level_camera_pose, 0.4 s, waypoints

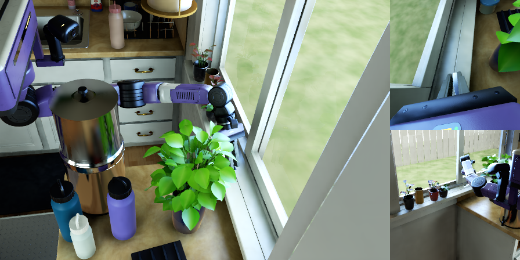R 223 927 810, 27 85 -45, -86 0 -52, 15. Camera 982, 6 69 72, 100 -9 0
R556732453527585455414500448015

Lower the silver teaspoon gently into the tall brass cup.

R548709480558568454428516433008
